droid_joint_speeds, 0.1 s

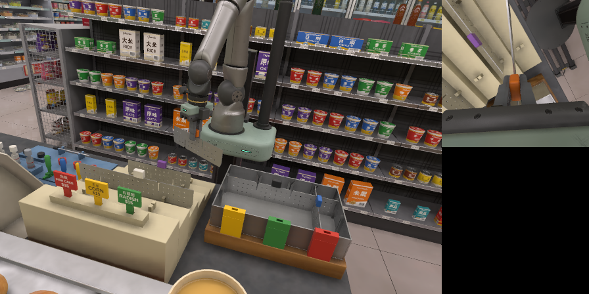R joints 50 -1 38 144 1 37 -76, 312 -58 162, 0 0 -100, -89 46 0, 14. Torso joints 569. Base. Camera 1139 206 548, -88 -18 -43, -25 96 11

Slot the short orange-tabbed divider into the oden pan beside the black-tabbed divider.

[-0.38, 0.06, 0.39, -0.10, -0.04, 0.07, 1.55, 1.00, 0.000, 0.000, 0.000, 0.00]
